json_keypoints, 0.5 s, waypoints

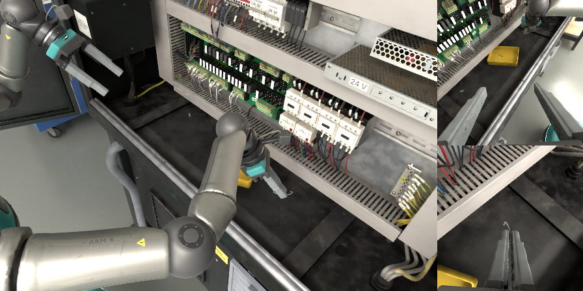R 586 -283 68, 37 -43 -82, -76 -66 0, 4. L 398 131 267, 46 -60 -66, -79 -62 2, 80. Camera 130 -535 686, 50 53 -69, 73 -68 2
{"right": {"points": [541.4, -231.8, 167.2, 595.2, -275.4, 68.5, 577.3, -291.0, 68.4]}, "left": {"points": [343.0, 203.0, 345.5, 358.8, 100.1, 267.6, 437.3, 162.0, 266.0]}}

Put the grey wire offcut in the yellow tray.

{"right": {"points": [531.6, -130.1, 161.6, 599.4, -148.6, 63.8, 591.2, -167.1, 63.8]}, "left": {"points": [343.0, 202.9, 345.4, 358.8, 100.1, 267.5, 437.3, 162.0, 265.9]}}
